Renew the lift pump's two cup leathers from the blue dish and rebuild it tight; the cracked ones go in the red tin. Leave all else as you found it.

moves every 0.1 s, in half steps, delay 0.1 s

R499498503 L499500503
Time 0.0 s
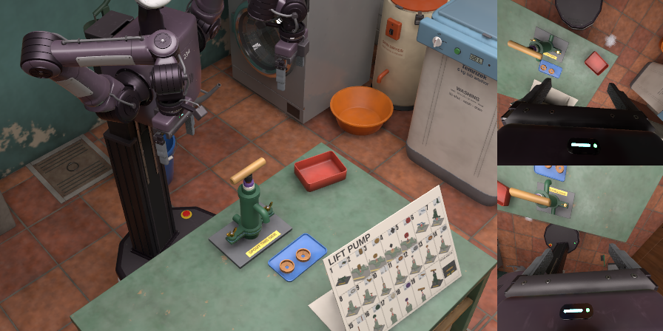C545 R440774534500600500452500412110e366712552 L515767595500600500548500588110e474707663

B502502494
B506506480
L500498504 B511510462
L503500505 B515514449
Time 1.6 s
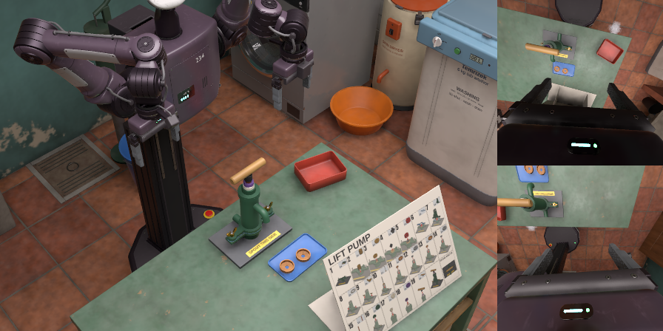C545 R428774531500600500433500426110e360712566 L515767573500600500567500574110e490707648

hold
L498498505500530500500
L500500504500560500500
L502500504500580500500
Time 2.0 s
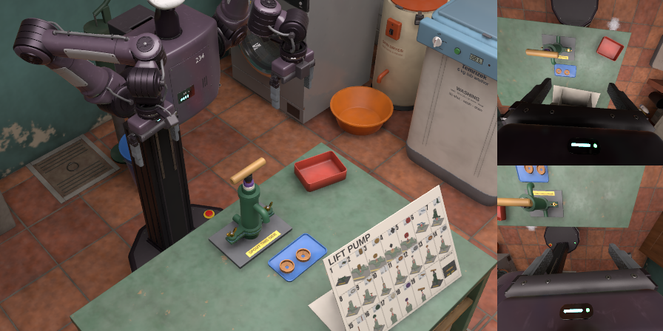C545 R428774532500600500433500426110e360712566 L514767573500600501582500557110e489706649

L501500502500592500500
L499500503500596500500e498500501
L500498504498596501500e505502497
L500498504498596501500e504502498
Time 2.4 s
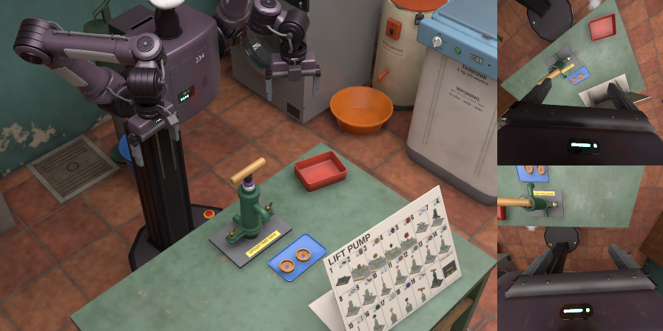C545 R428774532500600500433500426110e360712566 L514767573500600500599500488110e488705650

L500500504500596500500e500502496
L500498504499596498500e503502492
L499498503500598500500e504502494
L499500503500598500500e500502496
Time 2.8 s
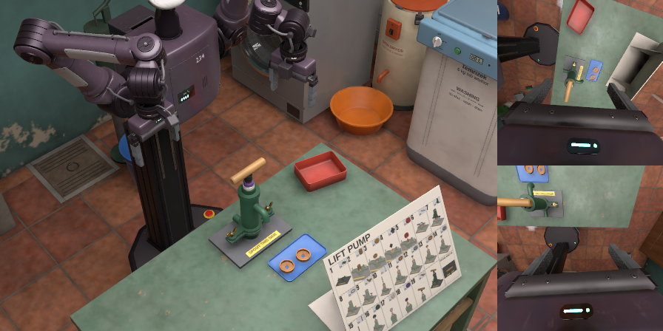C545 R428774532500600500433500426110e360712566 L514767573500600500564500424110e488706650

L500500504500596500500e500502496
L500498504500596500500e501502497
L499498503500598500500e499502498
L499500503500598500500e501502497
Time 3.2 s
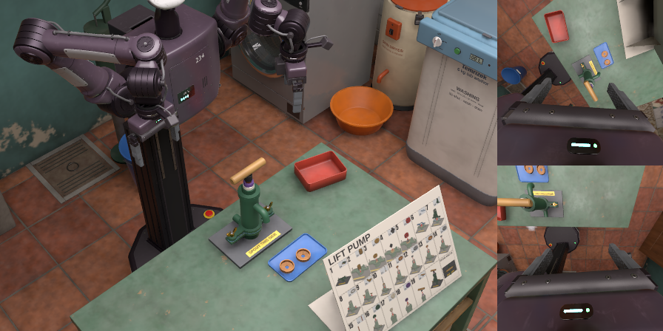C545 R428774532500600500433500426110e360712566 L514767573500600500495500400110e488705650

L500500504500594500500e503502496
L500498504500584500500
L499500503497570499460e504502500
L497508504496546495460
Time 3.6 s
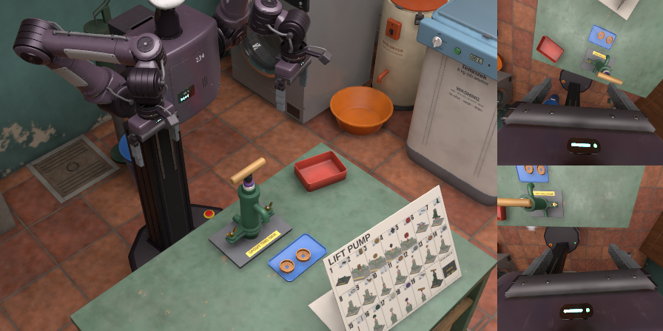C545 R428774532500600500433500426110e360712566 L514767573500600500436500423110e488705651

L499520503491524491460e540506523
L496528502485518487500e560512535
L496532500481520485500e569518542
L496534500478522482460e566522544
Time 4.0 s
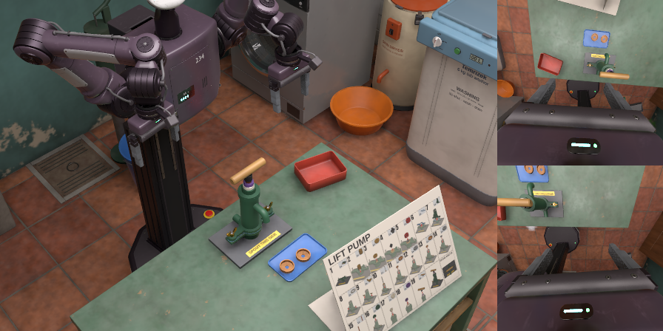C545 R428774532500600501433501426110e360712566 L514773573509599489423500436080e500708659

L492534497478524482466e557522543
L489534496477524485500e552524539
L489534496476524487500e553530536
L490534498476524487500e549532536
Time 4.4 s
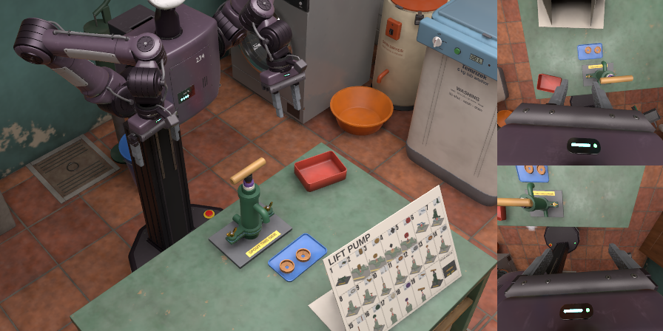C545 R428774532500600501433501426110e360712566 L512781571517594470413500451046e512713668

L492534497477524489500e541528538
L490532498475524490500
L488534499473524491500
L486532498474524493500
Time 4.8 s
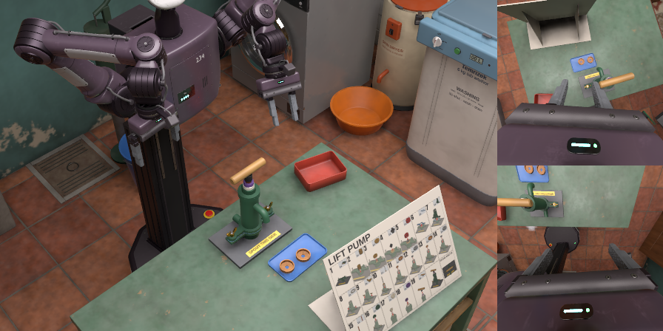C545 R428774532500600501433501426110e360712566 L510789570517584449405500469046e520720677

L486532498475524494500
L488534497473524495500
L488532497473524495500
L486530498471524496500
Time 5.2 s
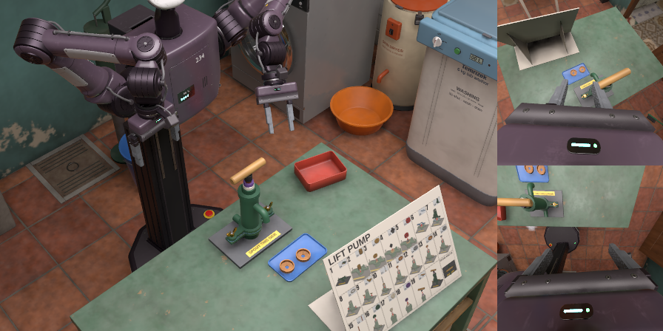C545 R428774532500600500433501426110e360712566 L507796569509572431401500487046e528730685

L484532499472524498500
L484532499473524500500
L484532499474524502500e535588539
L484532499472526502500e528596540
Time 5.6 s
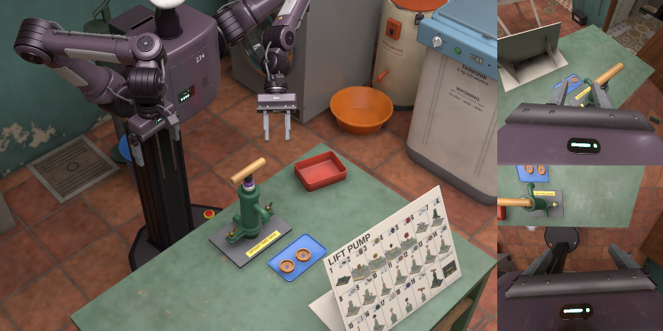C545 R428774532500600500433500426110e360712566 L503804568496556417400500505046e536746693

L483532502472526502500e518594538
L483530502473524504500e512582534
L483530502472524507500e507576523
L483530502472524507500e505560511
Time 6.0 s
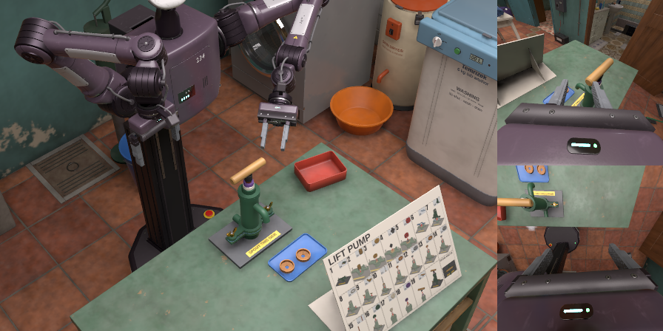C545 R428774532500600500433500426110e360712566 L500811568478537410403499524046e539765700

L483530502474524506500e505550497
L481530503475524508500e507548492
R498500501 L482530504474524511500
L482528504474524511500
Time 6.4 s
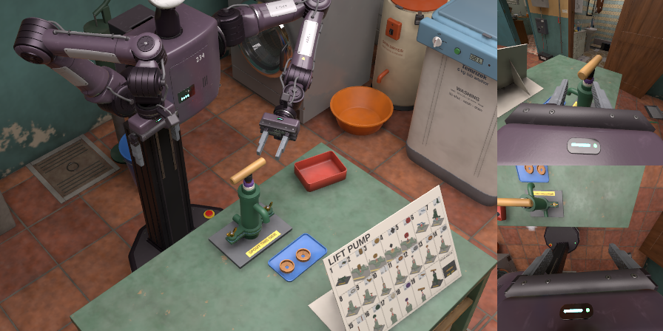C545 R428774532500600500433500426110e360712566 L497818568459517410409500541046e540775699

L484528503478522511500
L487522504485516510500
L490514503487512506500
L493506504493508504500
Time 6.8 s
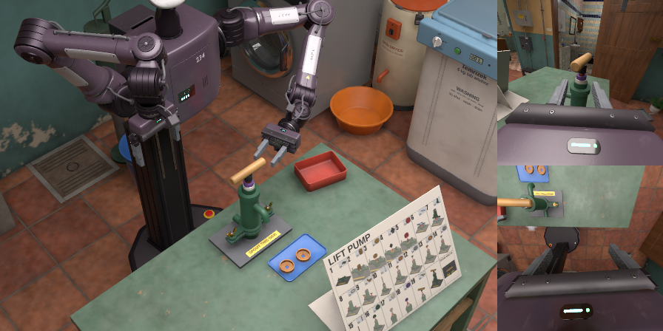C545 R428774532500600500433500426110e360712566 L494823569447502415415500553046e542781693

L495502503496504502500
hold
hold
hold
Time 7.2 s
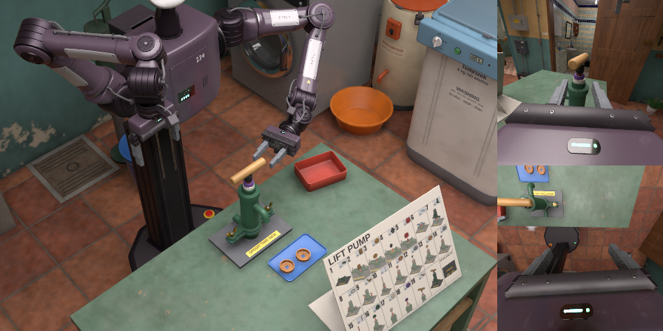C545 R428774532500600500433500426110e360712566 L494823569445501416416500555046e542781692

hold
hold
hold
hold
L497498504
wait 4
R497498499499500498500
R496498495500500496500
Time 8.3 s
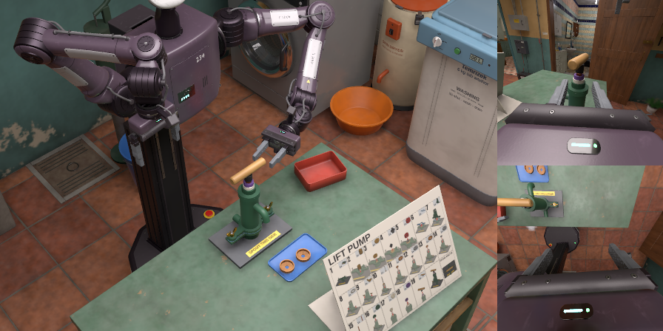C545 R428774532500600500433500426110e359712566 L494823569445501416416500555046e542781692

R492498493501498493500
R491498487500498491500
R489500483498498487500
R489500481499496485500
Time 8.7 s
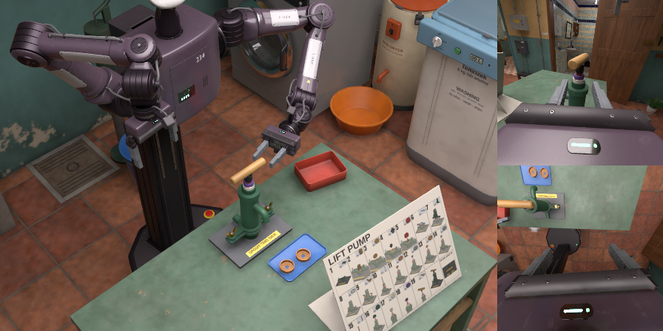C545 R427774529506600501434504425110e354716564 L493823569445501416416500555046e542781692

R489502478500496482500
R490504476499496480500
R491506473500494478500
R494508474500492478500
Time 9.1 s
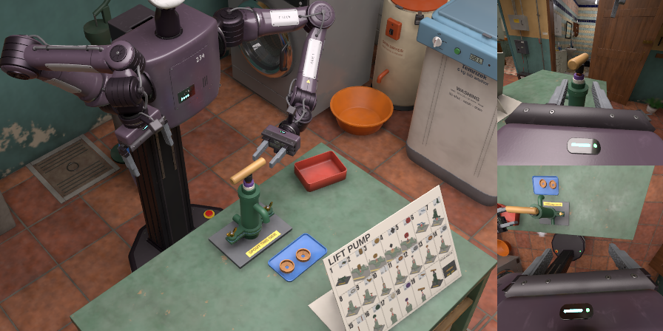C545 R425775524521598501438514423110e345725560 L493823569445501416416500555046e542781692

R498512474499490476500
R505516473498488474500
R515518475498486472500
R523520478498484472500e478576460
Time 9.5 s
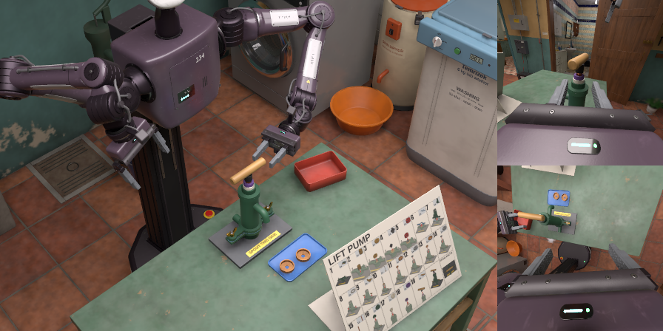C545 R426778517539592504449525418110e338739554 L493823569445501416416500555046e542781692

R533522482496482473500e488582452
R545522487495480471500e500584449
R559522493493476472500e507578450
R572518502491474473500e522574445
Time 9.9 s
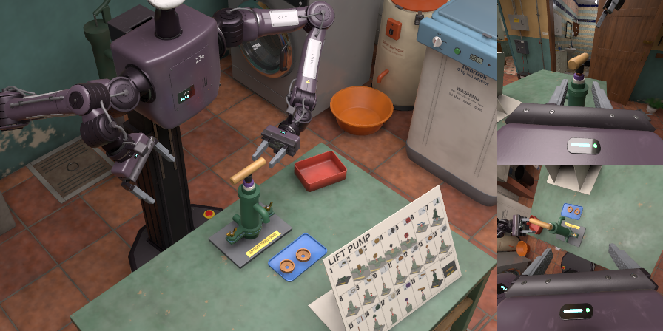C545 R435783513557581509468532411110e336757544 L493823569445501416416500555046e542781692

R583510515493474472500e535576440
R594500528496472473500e549570436
R600494545504470476500e562558436
R599494561510468480500e571544441 Le503500496
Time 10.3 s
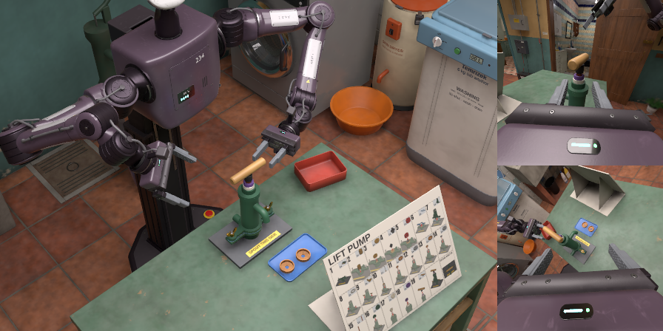C545 R454785516570569520495533406110e347772530 L493823569446501416416500554046e542781692

R592498571512466488500e579530443
R582504578510462493500e583512451
R577510585505460497500e591502458
R571516586498462501500e592490460
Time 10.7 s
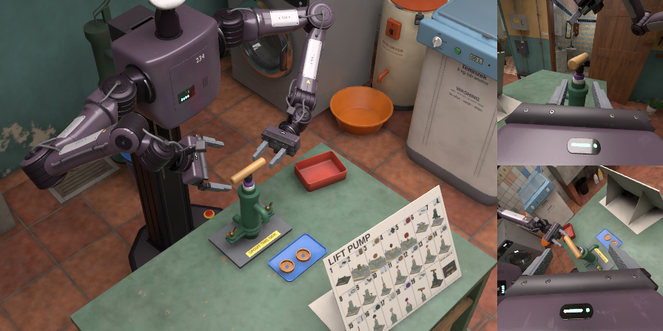C545 R474786532566560545524540412110e365776519 L493823569445501416416500555046e542781692

R562518586493462504500e592476469
R554520583490462507500e592462475
R545524578487466509500e590452487
R536530569483468511500e585444496
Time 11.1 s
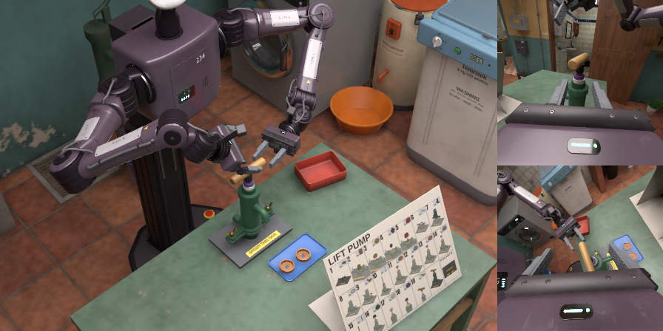C545 R488791550548566558547537420110e385768514 L493823569446501416416500554046e542781692

R526534558479472512500e580440505
R520534546476476514500e573432513
R515534531473478513500e569428522
R510534515473482513500e561430528
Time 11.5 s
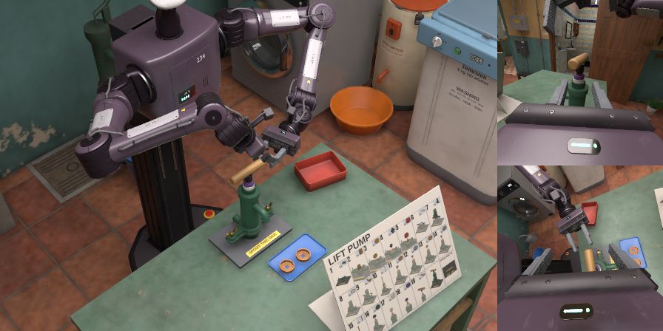C545 R494798562528579554560530426110e401753517 L494823569445501416416500555046e542781692

R503532501471484514500e554432534
R499526489471488514500e548432539
R498522479470492512500e541436542
R497516470469494510500e535442543
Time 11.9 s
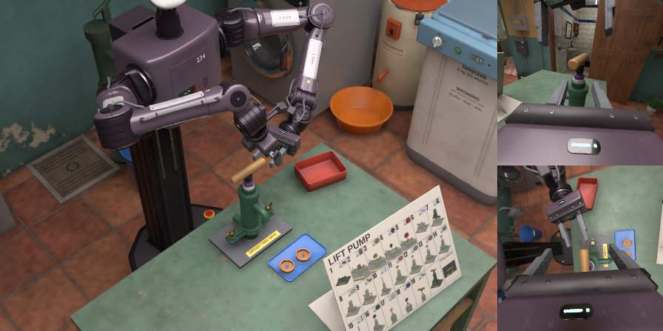C545 R496805561513591538566521428110e411738525 L494823569445500416416500555046e542781692

R494510465471496510500e531446545
R494504461473496509500e526452545
R492500461477498507500e521458543
R492496461478500506500e517464539
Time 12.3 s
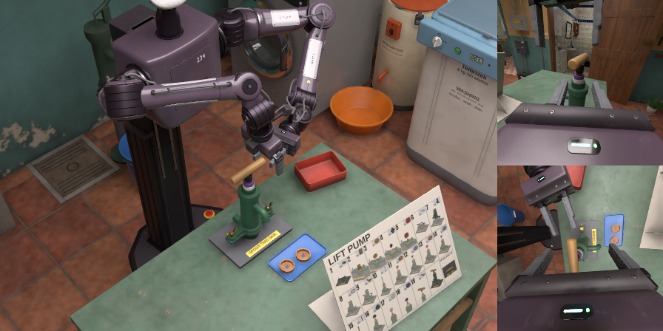C545 R495807553505598518567510427110e415727535 L494823569445500416416500555046e542782692

R491494464480500505500e517470534
R491492469483500506500e515476531
R493492472487502504500e512482525
R494492478490502503500e508486521
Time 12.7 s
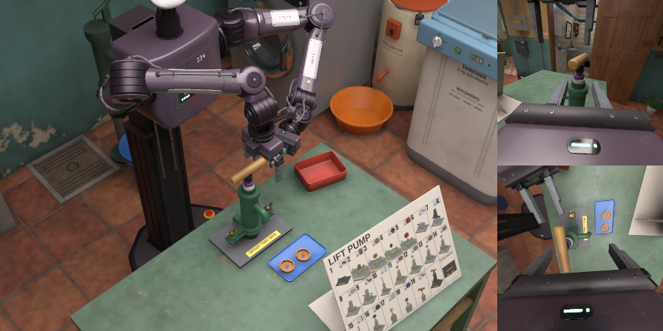C545 R494806545501600504567503426110e417721541 L494823569445500416416500555046e542781692

R494494487494500501500
R496496495496500500500
R496498497
hold
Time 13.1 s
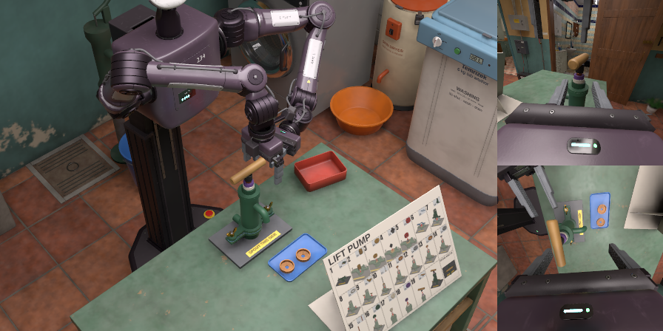C545 R494805543500600500567500425110e417720543 L494823569445501416416500555046e542781692

hold
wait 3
R494498501
hold
hold
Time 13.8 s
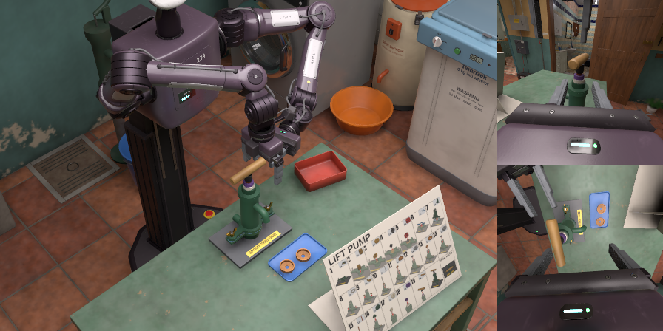C545 R493805542500600500566500425110e417720543 L494823569445500416416500555046e542781692

hold
R483502515500500500460
R469506528500500500460
R462508536500500500460
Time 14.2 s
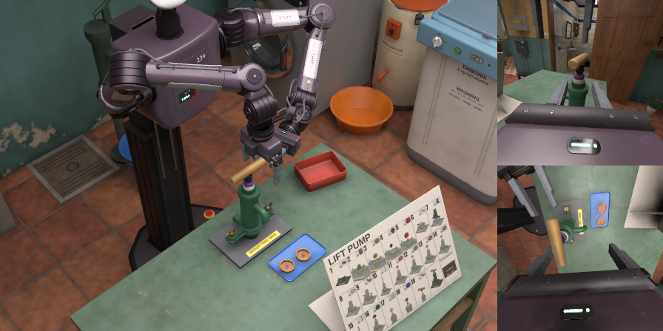C545 R491806545500600500566500425110e414720542 L494823569445500416416500555046e542781692

R460508537
R468506529500500500461
R478504519
R488502512
